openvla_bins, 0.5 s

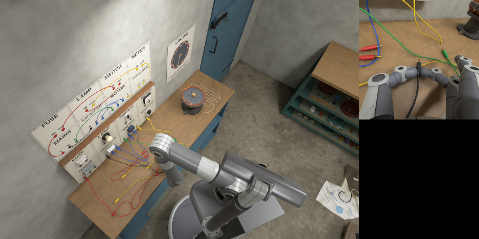R -97 237 1660, -26 -43 86, 93 -34 11, 5, tips 0 -16 159, 30 95 176, 0 12 161, -30 99 175. Base. Camera 2381, 7 -53 -85

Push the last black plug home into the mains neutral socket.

131 125 116 127 128 127 0 128 128 128 128 128 128 128 128 128 128 126 129 128 128 128
